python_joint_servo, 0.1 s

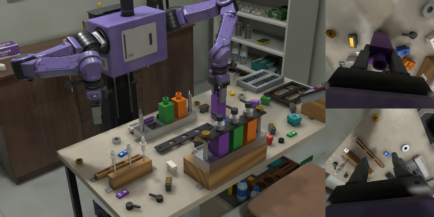R joints 152 93 39 117 -42 -126 13, 400 -420 202, -1 0 -100, -84 54 0, 58. L joints 114 36 56 104 -52 -79 -21, 491 142 108, 0 0 -100, 97 -23 0, 47. Torso joints 737. Base. Camera 1576 -1066 926, -68 56 -47, 65 76 -5
right.servo_j([2.651, 1.616, 0.682, 2.043, -0.740, -2.202, 0.226])
right.gripper.move(0.058)
left.servo_j([1.989, 0.621, 0.975, 1.809, -0.912, -1.384, -0.374])
left.gripper.move(0.047)
torso.move(0.737)
base.move(0.000, 0.000, 0.000)

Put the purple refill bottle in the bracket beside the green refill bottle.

right.servo_j([2.653, 1.618, 0.685, 2.043, -0.735, -2.209, 0.230])
left.servo_j([2.082, 0.617, 1.001, 1.821, -0.795, -1.468, -0.349])
left.gripper.move(0.037)
torso.move(0.736)
